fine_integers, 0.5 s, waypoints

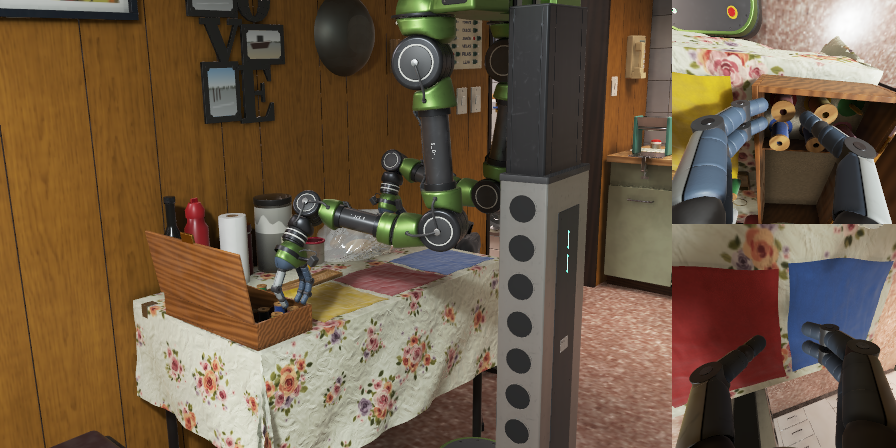R 466 -210 118, -2 -31 -95, -7 -95 31, 39, tips 0 -29 145, 12 27 147, -12 27 147. L 372 379 84, 1 1 -100, 7 100 1, 35, tips 0 26 145, 12 -26 147, -12 -25 147. Base. Camera -782 1545 647, 64 -74 -22, -76 -65 -3
46649,-20962,11805,28266,-1004,-183,3937,0,-2898,14539,1151,2749,14651,-1152,2749,14651,37220,37925,8369,1131,31343,82,3458,0,2611,14515,1151,-2563,14684,-1151,-2550,14657,0,0,0

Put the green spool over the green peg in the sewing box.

46654,-20990,11798,28272,-1004,-184,3962,0,-2907,14585,1152,2785,14659,-1151,2785,14659,42478,35303,12674,1980,31331,-28,4387,0,3133,14511,1151,-3039,14678,-1152,-2971,14647,0,0,0
